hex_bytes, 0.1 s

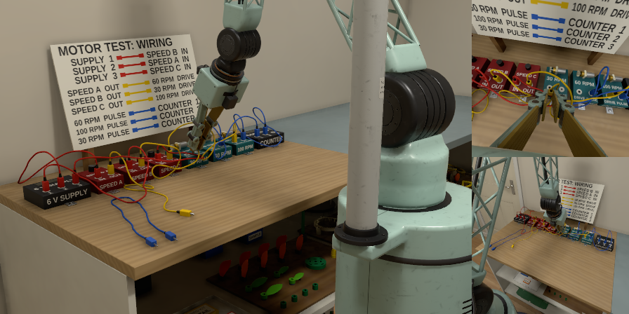R -120 406 1607, -37 85 38, 71 0 70, 12. Camera 489, -1 27 96, 100 2 0

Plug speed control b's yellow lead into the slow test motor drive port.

83F7F482B800800800FFF
